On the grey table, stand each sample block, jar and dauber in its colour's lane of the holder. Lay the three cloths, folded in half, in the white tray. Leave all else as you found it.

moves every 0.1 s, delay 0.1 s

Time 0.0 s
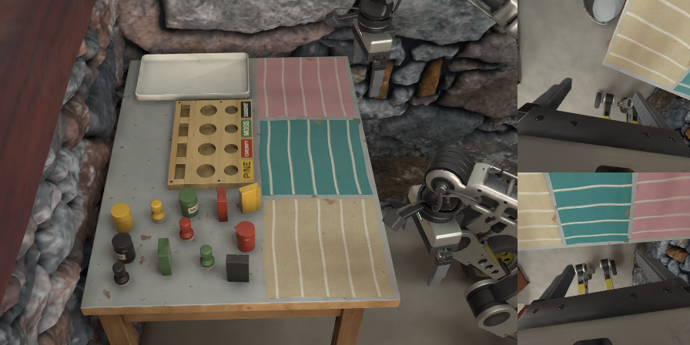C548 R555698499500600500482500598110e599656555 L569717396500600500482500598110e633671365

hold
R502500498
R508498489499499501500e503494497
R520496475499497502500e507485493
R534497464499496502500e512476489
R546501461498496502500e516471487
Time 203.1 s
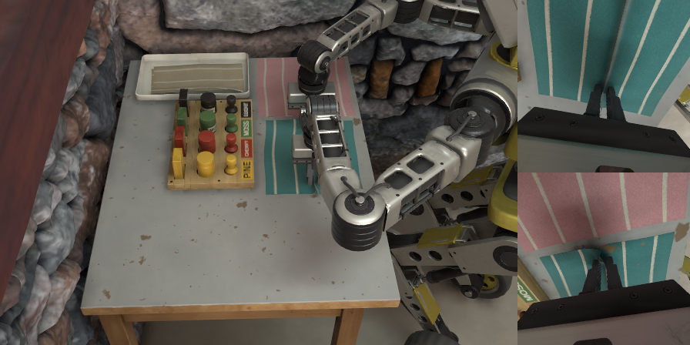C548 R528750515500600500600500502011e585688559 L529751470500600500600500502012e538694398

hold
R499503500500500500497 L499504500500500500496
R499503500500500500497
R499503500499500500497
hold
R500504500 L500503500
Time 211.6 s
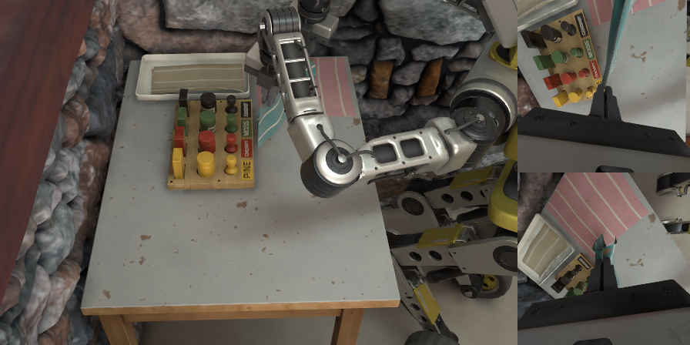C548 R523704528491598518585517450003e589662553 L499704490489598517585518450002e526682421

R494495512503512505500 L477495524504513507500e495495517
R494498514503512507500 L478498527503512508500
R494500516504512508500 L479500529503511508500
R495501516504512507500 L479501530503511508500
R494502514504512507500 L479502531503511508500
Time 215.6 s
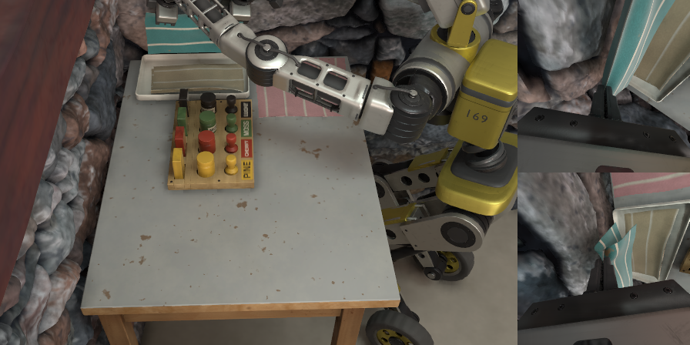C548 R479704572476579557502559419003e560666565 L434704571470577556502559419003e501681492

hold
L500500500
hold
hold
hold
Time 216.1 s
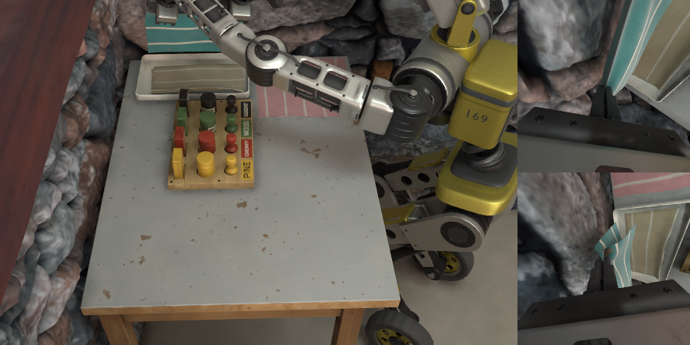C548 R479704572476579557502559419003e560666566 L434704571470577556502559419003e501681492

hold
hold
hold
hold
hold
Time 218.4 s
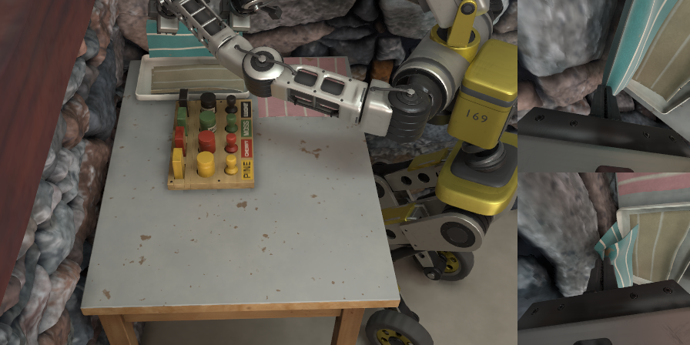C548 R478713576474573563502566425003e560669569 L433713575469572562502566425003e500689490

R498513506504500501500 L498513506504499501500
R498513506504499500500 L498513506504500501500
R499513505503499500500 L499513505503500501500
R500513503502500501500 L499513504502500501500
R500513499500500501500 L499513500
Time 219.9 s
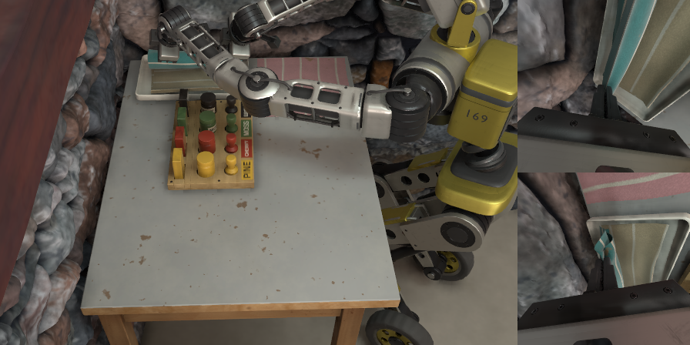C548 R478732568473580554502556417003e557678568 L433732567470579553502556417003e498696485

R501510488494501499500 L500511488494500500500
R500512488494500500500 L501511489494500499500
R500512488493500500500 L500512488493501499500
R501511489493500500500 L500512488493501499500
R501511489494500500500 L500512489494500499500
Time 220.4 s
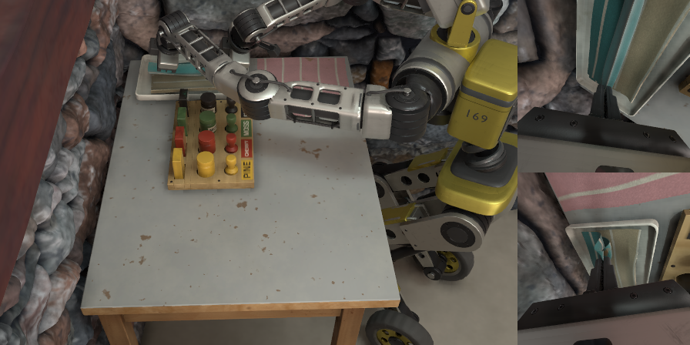C548 R478737561474586543502545411003e557681568 L433738560472586543502545411003e497697484

R501512489494500500500 L500511488494500499500
R500511488494500500500 L500511488494500500500
R500509490495500500500 L500509490495500500500
R500507492497500499500 L500507493496500500500e499497500
R500505495498500499500 L500505496
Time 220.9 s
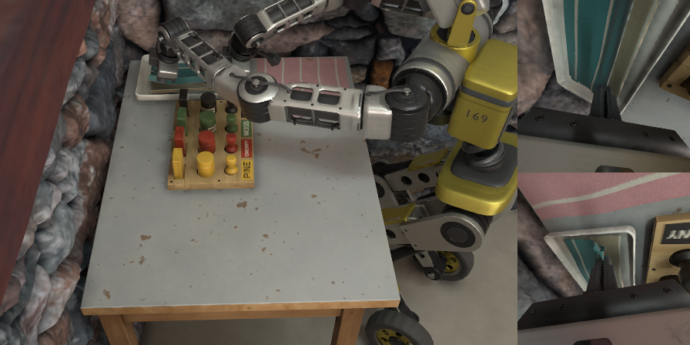C548 R478743555474590534502536407003e556684568 L433743554473590534502536407003e497697483

R500503497498500500500 L500502497499500500500
hold
L500501500
hold
hold
hold
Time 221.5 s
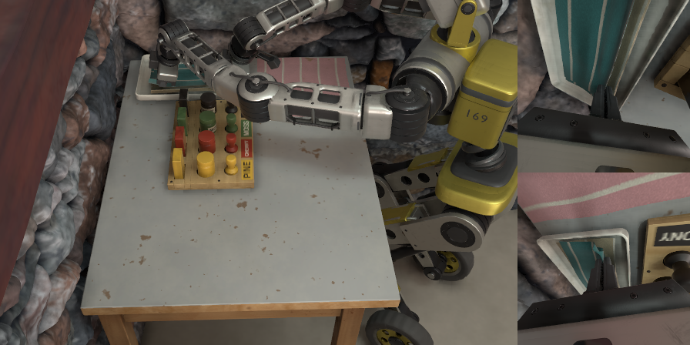C548 R478744554474591532502534406003e556685568 L433744553473590533502535406003e497697482

hold
R501500500 L501500500
R502500499 L501500499
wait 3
R500500500500500500513 L500500500500500500514
hold
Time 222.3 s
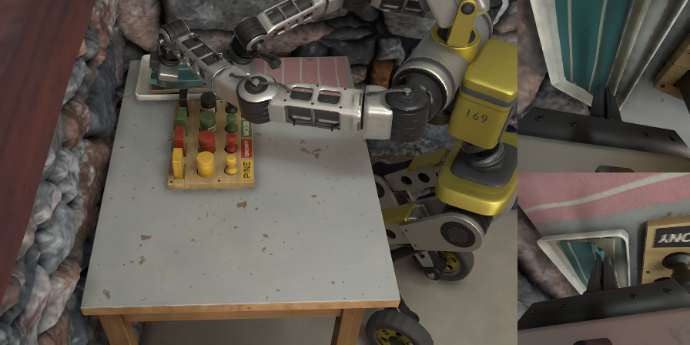C548 R478744554474591532502534406003e556684568 L433744553473590533502535406003e497698482

hold
hold
R500500500500500500510 L500500500499500500510
hold
hold
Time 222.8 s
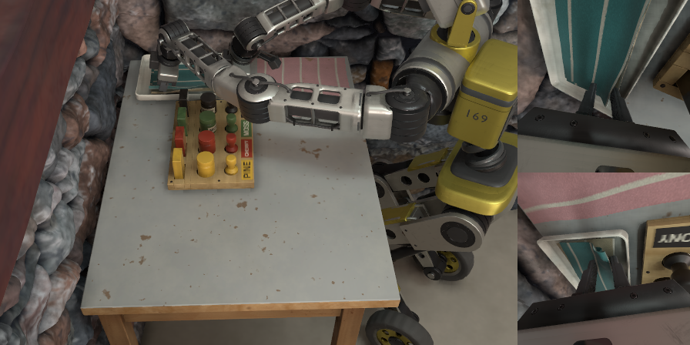C548 R478744554474591532502534406026e556684568 L433744553473591532502534406027e497697482

hold
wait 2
R500498500 L500498500
R501496499 L501496499
R503492497 L503492497
R504486495 L504486495
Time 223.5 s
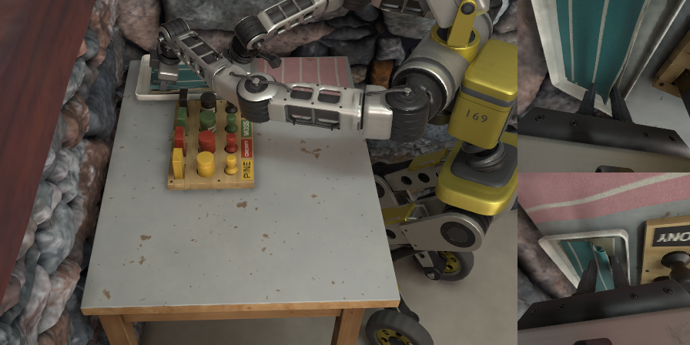C548 R479743553474591532502534406026e556683569 L434743553473591532502534406027e497697481

R505481494500500500503 L505481494501500500503
R505477495 L506477495
R504476499500500499510 L505476498500500500507
R502475505 L503475504501500500500
R500476508500500499508 L501475509501500499508
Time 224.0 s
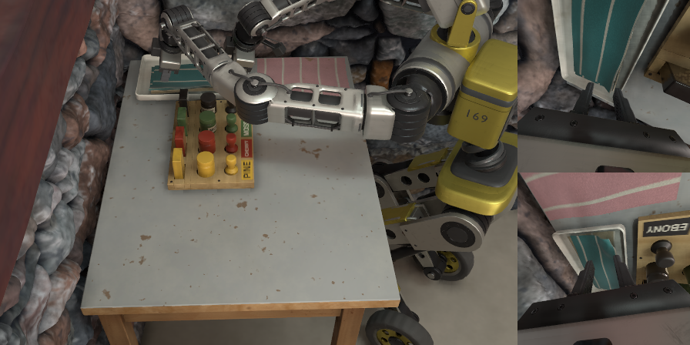C548 R481730552475591533502534406036e558676569 L436730551472590533502535406037e496692477

R500476509500501499500 L501476510501500499500
R500477509500501499507 L502477509501500500506
R499479508500500499500 L501479507501500500500
R500484506 L501484506
R500491503 L500490505501500500500
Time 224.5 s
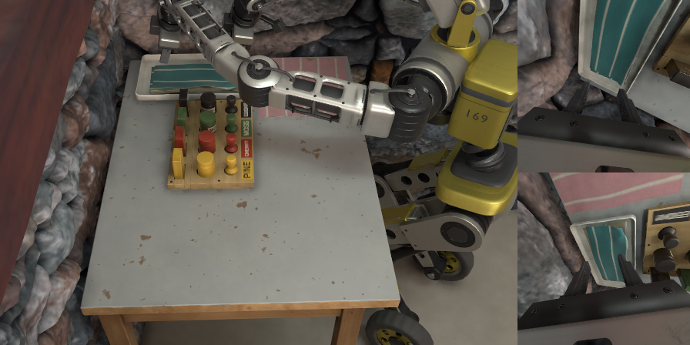C548 R481718557476592532502534406051e559671569 L437718556473590535502537407050e497686484

R500496502 L500495502
R499498501
L500499500
R500499500
hold
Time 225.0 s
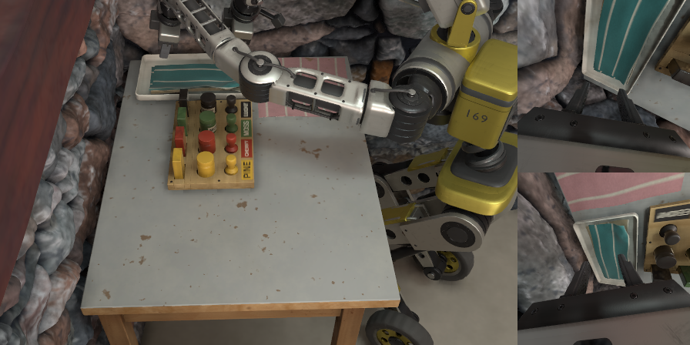C548 R481717557476592533502534406051e559671569 L437717556473590535502537407050e498685484

hold
hold
B496500500
B485500500
B470500500
B456500499
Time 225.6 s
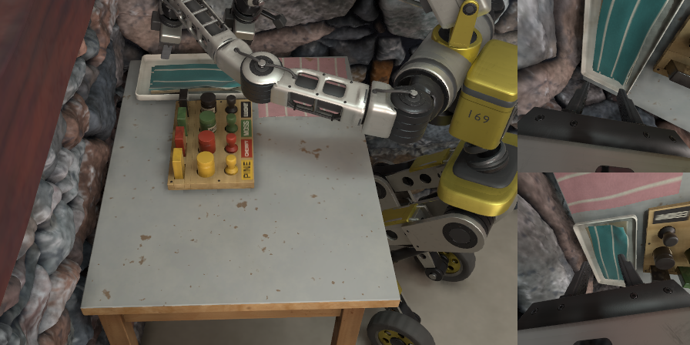C548 R484717555477592533502534406051e565671566 L440718554473590535502537407050e503685481

B447500499
B444500500
L500500500 B447500500
B454500499
B466500499
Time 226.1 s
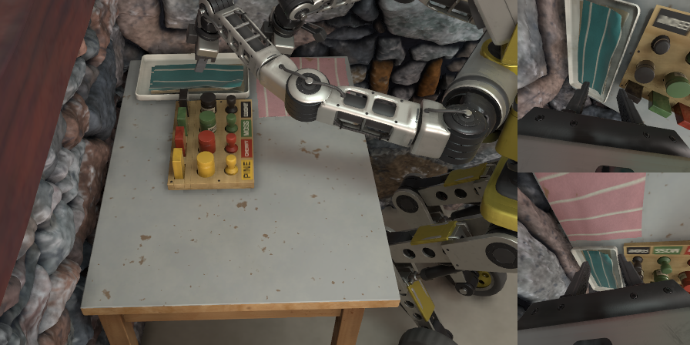C548 R508717540476591533502534406051e589671550 L465717539473590536502537407050e527685465

B481500500
hold
hold
hold
hold
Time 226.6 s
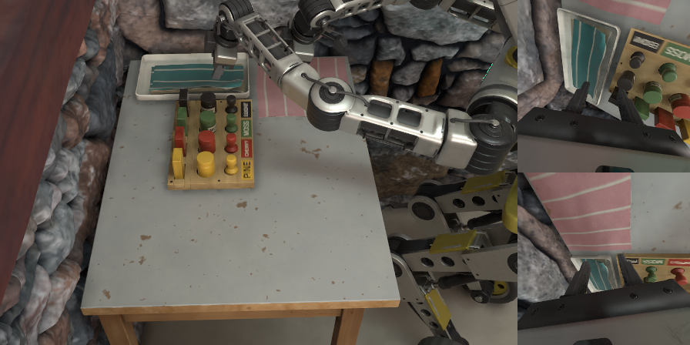C548 R514717536476591533502534406051e593671548 L470717535473590535502537407050e531685463

hold
hold
R501501499499499499500 L501501498499499499500
R503502497498498498500 L503502494498498498500
R506503495497497497500 L506503489497497497500
R509505493496495496500 L508505484495496495500
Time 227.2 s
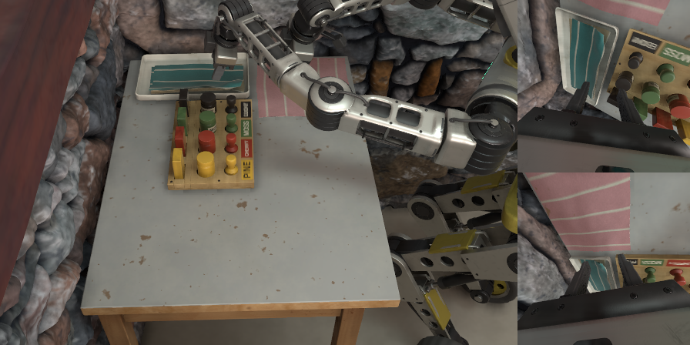C548 R515718535478593530504532405051e593671549 L471718533474591533505535407050e531685461

R512507490494494494500 L512507478493494493500
R514508488492492492500 L515508474492492491500
R515508487491491491500 L516508471491492490500
R515509487491492491500 L517509471490492490500
R515509487492492492500 L517509472490492490500
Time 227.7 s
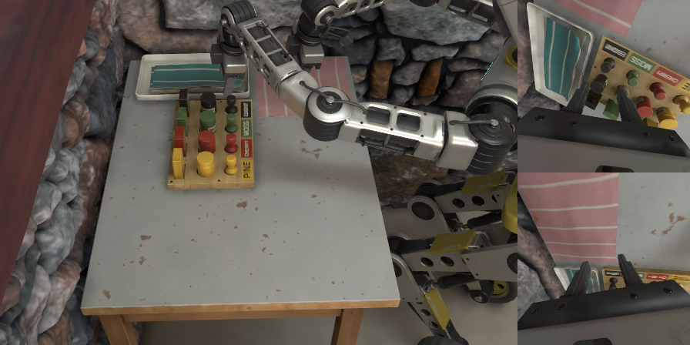C548 R522722529487598515521518404051e594673554 L479722520485597517521520404050e529686455

R514509487492492492500 L516509472491492491500
R512507489493493493500 L515507477492493492500
R509505491494494494500 L512505482494495493500
R506504494496496496500 L507503488496497496500
R503502496498498498500 L504502493498498498500
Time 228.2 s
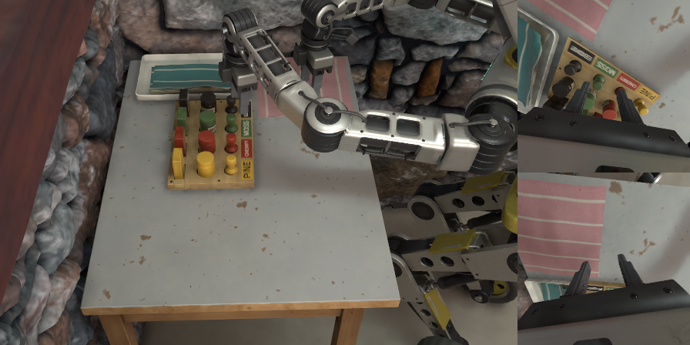C548 R529725523499600501535502406051e593676555 L486725508498600502535502406050e528688450

R502501498 L503501497499499498500
hold
hold
hold
hold
R499500501 L499500500
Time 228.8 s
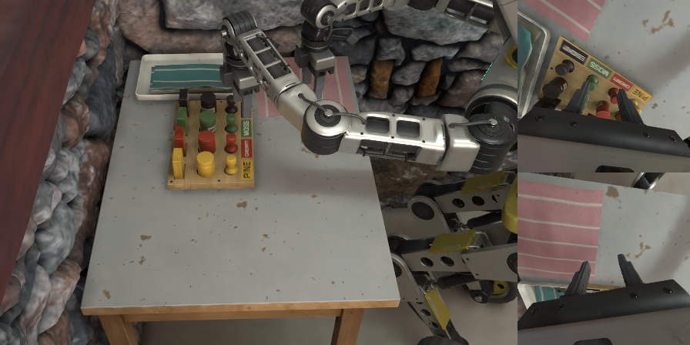C548 R529726522500600500536500407051e593676556 L487726506500600500536500407050e528688449

L499500501
R499500500 L499500501
hold
hold
hold
B501500496
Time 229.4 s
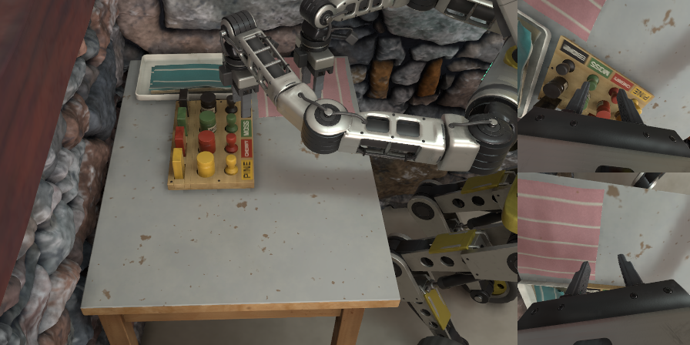C548 R529726523500600500536500407051e593676555 L487726506500600500536500407050e528688450

B501500483
B500500466
R501500502 L501500502 B500500451
B500500441
B500500436
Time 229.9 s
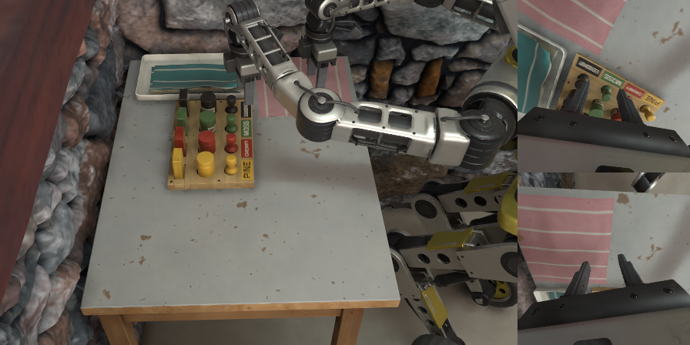C548 R535726536500600500525500403051e604676562 L491726525500600500525500403050e525688467

L500500500 B500500436
R500500500 B500500442
B500500453
B500500468
L499500499 B500500485
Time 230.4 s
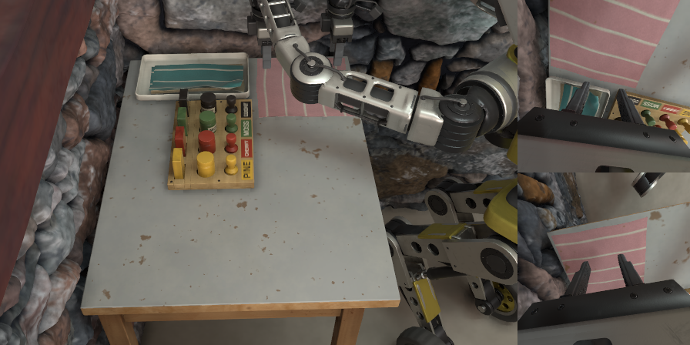C548 R549726558500600500503500400051e621677568 L504726557500600500504500400050e524688491

R499500499 L499500498
hold
hold
R500500500
hold
